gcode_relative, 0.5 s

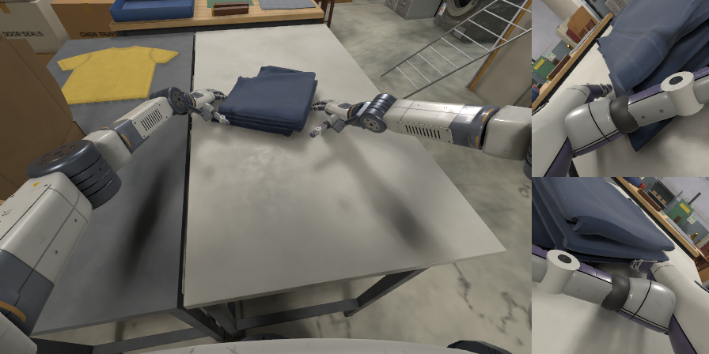R 729 -230 -5, 25 11 -96, 88 38 27, 96, tips 122 1 32, 22 131 110, 4 139 114, -16 133 108, -36 119 90. L 831 148 -18, 31 -9 -95, -82 47 -31, 96, tips 122 -2 32, 23 -130 111, 7 -135 117, -15 -134 108, -35 -118 91. Base. Head -3 52. Camera 125 -4 517, 62 -3 -78, -5 -100 0

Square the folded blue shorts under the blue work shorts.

T1 G91 G1 X4.7 Y10.7 Z-0.3 A0.1 B0.0 C0.1 S96.0
T1 M100 (index) 3.5 0.2 -1.0
T2 G91 G1 X-0.5 Y-0.6 Z0.4
T2 M100 (index) 5.3 -0.7 0.5
